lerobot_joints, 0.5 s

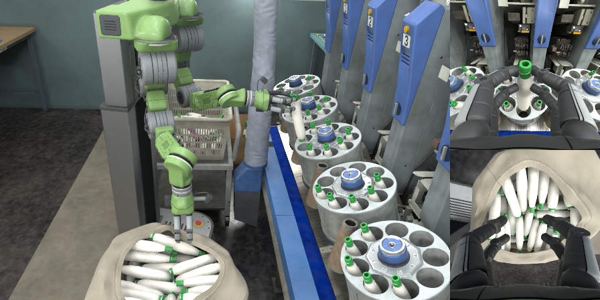R joints 62 -54 90 66 44 -124 57, 229 -470 756, 3 -3 -100, 24 -97 4, 58, tips 19 -37 146, 18 37 147, -18 37 147, -18 -37 147. L joints -47 -40 73 83 89 74 -52, 536 21 1023, 98 18 -8, 18 -98 0, 13, tips 19 14 146, 18 -15 145, -18 -18 146, -18 17 146. Torso joints 607. Base. Camera 464 -1323 1566, -12 86 -50, 99 15 3
{"right_j1.pos": 61.7, "right_j2.pos": -54.2, "right_j3.pos": 90.2, "right_j4.pos": 66.0, "right_j5.pos": 43.5, "right_j6.pos": -123.5, "right_j7.pos": 57.2, "right_grip.pos": 46, "right_thumb_x.pos": 18.7, "right_thumb_y.pos": -36.7, "right_thumb_z.pos": 146.4, "right_index_x.pos": 18.4, "right_index_y.pos": 37.1, "right_index_z.pos": 146.7, "right_middle_x.pos": -18.4, "right_middle_y.pos": 37.4, "right_middle_z.pos": 146.6, "right_ring_x.pos": -18.4, "right_ring_y.pos": -36.6, "right_ring_z.pos": 146.6, "left_j1.pos": -46.5, "left_j2.pos": -40.2, "left_j3.pos": 73.3, "left_j4.pos": 82.6, "left_j5.pos": 89.2, "left_j6.pos": 74.2, "left_j7.pos": -52.5, "left_grip.pos": 10, "left_thumb_x.pos": 18.6, "left_thumb_y.pos": 14.1, "left_thumb_z.pos": 145.9, "left_index_x.pos": 18.4, "left_index_y.pos": -14.7, "left_index_z.pos": 145.1, "left_middle_x.pos": -18.4, "left_middle_y.pos": -17.9, "left_middle_z.pos": 146.5, "left_ring_x.pos": -18.4, "left_ring_y.pos": 17.0, "left_ring_z.pos": 146.2, "t1.pos": 607.2, "forward.pos": 0.0, "left.pos": 0.0, "turn_left.pos": 0.0}

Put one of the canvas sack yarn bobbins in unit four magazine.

{"right_j1.pos": 62.7, "right_j2.pos": -58.8, "right_j3.pos": 69.9, "right_j4.pos": 78.3, "right_j5.pos": 32.2, "right_j6.pos": -97.0, "right_j7.pos": 31.0, "right_grip.pos": 46, "right_thumb_x.pos": 18.7, "right_thumb_y.pos": -36.3, "right_thumb_z.pos": 146.4, "right_index_x.pos": 18.4, "right_index_y.pos": 38.0, "right_index_z.pos": 146.4, "right_middle_x.pos": -18.4, "right_middle_y.pos": 37.8, "right_middle_z.pos": 147.1, "right_ring_x.pos": -18.4, "right_ring_y.pos": -36.2, "right_ring_z.pos": 146.4, "left_j1.pos": -41.4, "left_j2.pos": -33.2, "left_j3.pos": 61.0, "left_j4.pos": 74.4, "left_j5.pos": 87.2, "left_j6.pos": 63.7, "left_j7.pos": -35.7, "left_grip.pos": 0, "left_thumb_x.pos": 18.5, "left_thumb_y.pos": -0.5, "left_thumb_z.pos": 139.4, "left_index_x.pos": 18.4, "left_index_y.pos": 3.8, "left_index_z.pos": 137.0, "left_middle_x.pos": -18.4, "left_middle_y.pos": 7.1, "left_middle_z.pos": 135.7, "left_ring_x.pos": -18.4, "left_ring_y.pos": -5.0, "left_ring_z.pos": 136.7, "t1.pos": 607.4, "forward.pos": 0.0, "left.pos": 0.0, "turn_left.pos": 0.0}
